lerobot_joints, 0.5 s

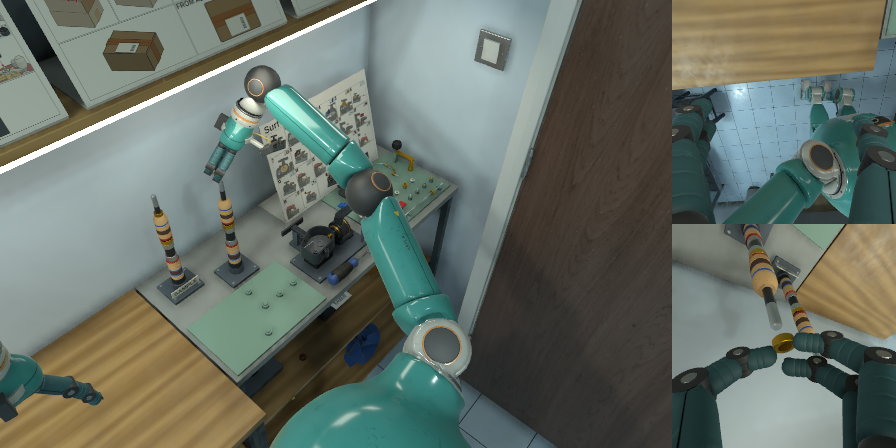R joints 134 52 -62 41 107 -96 -103, 683 -151 330, 23 47 -85, -68 70 21, 8, tips 0 -15 130, 12 15 131, -12 5 129. L joints 54 141 15 97 -32 115 -57, 292 328 396, 0 0 -100, 0 -100 0, 126, tips 0 75 145, 12 -74 147, -12 -74 147. Torso joints 353. Base. Camera -176 228 1058, 55 -46 -70, -64 -77 1
{"right_j1.pos": 134.5, "right_j2.pos": 52.0, "right_j3.pos": -61.7, "right_j4.pos": 41.3, "right_j5.pos": 107.4, "right_j6.pos": -95.7, "right_j7.pos": -103.4, "right_grip.pos": 6, "right_thumb_x.pos": 0.0, "right_thumb_y.pos": -14.7, "right_thumb_z.pos": 129.5, "right_index_x.pos": 11.5, "right_index_y.pos": 15.2, "right_index_z.pos": 131.4, "right_middle_x.pos": -11.5, "right_middle_y.pos": 5.1, "right_middle_z.pos": 129.3, "left_j1.pos": 53.9, "left_j2.pos": 140.9, "left_j3.pos": 14.6, "left_j4.pos": 97.2, "left_j5.pos": -31.9, "left_j6.pos": 115.4, "left_j7.pos": -57.4, "left_grip.pos": 100, "left_thumb_x.pos": 0.0, "left_thumb_y.pos": 75.1, "left_thumb_z.pos": 145.4, "left_index_x.pos": 11.5, "left_index_y.pos": -74.1, "left_index_z.pos": 146.5, "left_middle_x.pos": -11.5, "left_middle_y.pos": -74.1, "left_middle_z.pos": 146.5, "t1.pos": 353.1, "forward.pos": 0.0, "left.pos": 0.0, "turn_left.pos": 0.0}

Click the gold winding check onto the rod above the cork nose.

{"right_j1.pos": 131.7, "right_j2.pos": 52.7, "right_j3.pos": -60.5, "right_j4.pos": 42.5, "right_j5.pos": 108.5, "right_j6.pos": -94.9, "right_j7.pos": -103.1, "right_grip.pos": 0, "right_thumb_x.pos": 0.0, "right_thumb_y.pos": -12.4, "right_thumb_z.pos": 128.2, "right_index_x.pos": 11.5, "right_index_y.pos": 11.4, "right_index_z.pos": 130.0, "right_middle_x.pos": -11.5, "right_middle_y.pos": 5.2, "right_middle_z.pos": 129.3, "left_j1.pos": 53.8, "left_j2.pos": 140.9, "left_j3.pos": 14.6, "left_j4.pos": 97.2, "left_j5.pos": -31.9, "left_j6.pos": 115.4, "left_j7.pos": -57.4, "left_grip.pos": 100, "left_thumb_x.pos": 0.0, "left_thumb_y.pos": 75.1, "left_thumb_z.pos": 145.4, "left_index_x.pos": 11.5, "left_index_y.pos": -74.1, "left_index_z.pos": 146.5, "left_middle_x.pos": -11.5, "left_middle_y.pos": -74.1, "left_middle_z.pos": 146.5, "t1.pos": 353.1, "forward.pos": 0.0, "left.pos": 0.0, "turn_left.pos": 0.0}
